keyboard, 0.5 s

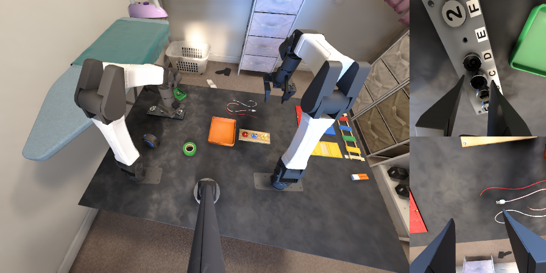R 324 501 477, -1 100 1, -100 -1 8, 75. L -195 593 500, 1 100 1, 63 -1 77, 41. Camera 1368, 0 87 50, 100 0 0

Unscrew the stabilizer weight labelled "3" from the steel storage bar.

L> d3 w4 e7 x2
